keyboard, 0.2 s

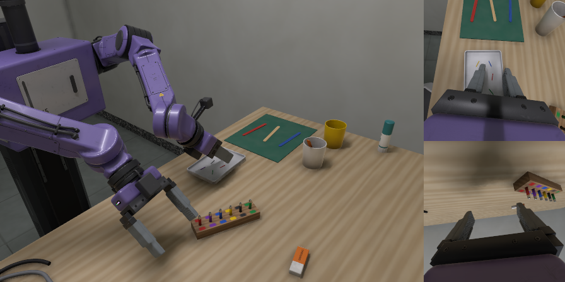R -92 451 429, 63 67 -40, 53 0 85, 94. L 5 472 722, 54 72 43, 63 0 -78, 40. Camera 521, -2 51 86, 100 5 0

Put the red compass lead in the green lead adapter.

L> d1 f6 w1 x32
